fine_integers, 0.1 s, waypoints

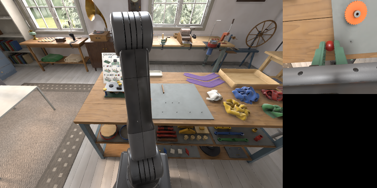R 517 50 136, 0 0 -100, 2 -100 0, 17. Base. Head 3 41. Camera -85 4 679, 75 3 -66, 5 -100 0
51727,5044,13620,-31377,-361,-39,1694,0,0,0,453,7204

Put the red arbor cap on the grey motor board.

48835,917,12041,-31421,-354,-22,50,30,-52,4,432,7208
